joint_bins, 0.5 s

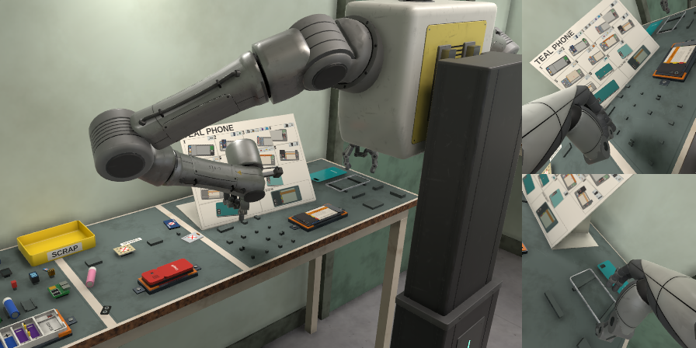R joints 22 83 -76 102 -8 -10 85, 481 -455 74, 0 -1 -100, 94 34 0, 70, tips 12 8 133, 25 94 135, 7 94 135, -11 43 71. L joints 40 58 -98 130 -7 -60 86, 411 144 97, 0 0 -100, -89 45 0, 0, tips 23 -48 87, 19 -52 135, 6 -47 80, -11 -43 72. Torso joints 898. Base. Camera -518 901 697, 69 -62 -37, -66 -75 2

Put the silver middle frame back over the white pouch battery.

164 125 91 100 119 193 93 156 128 128 128 128 126 128 128 127 128 128 129 129 128 128 128 128 128 128 128 0 128 128 128 128 128 128 128 128 128 128 128 128 128 128 128 128
